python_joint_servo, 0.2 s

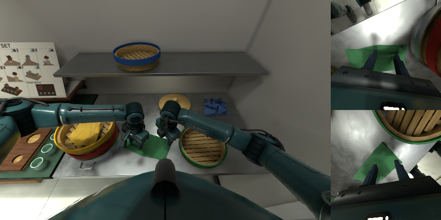R joints 49 15 -69 95 -131 95 121, 417 -3 94, 6 7 -100, -78 -62 -10, 47. L joints 73 33 -100 105 71 -84 40, 395 138 90, -3 15 -99, 57 82 10, 46. Torso joints 482. Base. Head 0 46. Camera 110 0 611, 70 0 -72, 0 -100 0
right.servo_j([0.849, 0.261, -1.197, 1.667, -2.290, 1.655, 2.105])
right.gripper.move(0.047)
left.servo_j([1.278, 0.579, -1.738, 1.824, 1.235, -1.474, 0.706])
left.gripper.move(0.046)
torso.move(0.482)
base.move(0.000, 0.000, 0.000)
head.move(-0.001, 0.800)

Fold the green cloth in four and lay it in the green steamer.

right.servo_j([0.903, 0.221, -1.206, 1.545, -2.235, 1.628, 1.926])
right.gripper.move(0.050)
left.servo_j([1.253, 0.612, -1.727, 1.864, 1.188, -1.422, 0.781])
left.gripper.move(0.050)
head.move(0.002, 0.798)
